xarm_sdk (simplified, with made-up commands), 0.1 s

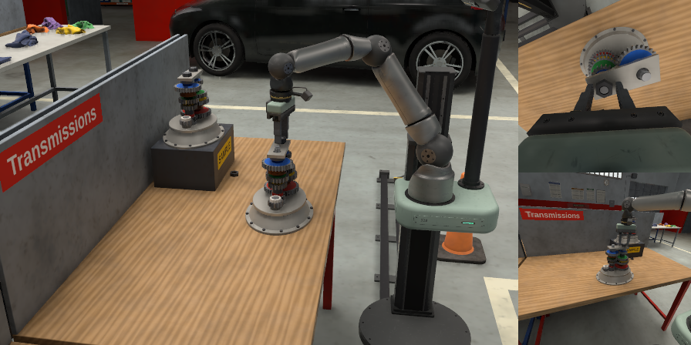R 210 -484 247, 0 0 -100, 96 -27 0, 41. Camera 1920 -252 863, -91 -16 -39, -17 99 -2
arm.set_servo_cartesian([209.8, -484.1, 247.3, -179.9, 0.0, 74.1])
arm.set_gripper_position(317)

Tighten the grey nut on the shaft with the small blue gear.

arm.set_servo_cartesian([209.0, -484.9, 247.3, -180.2, -0.4, 101.1])
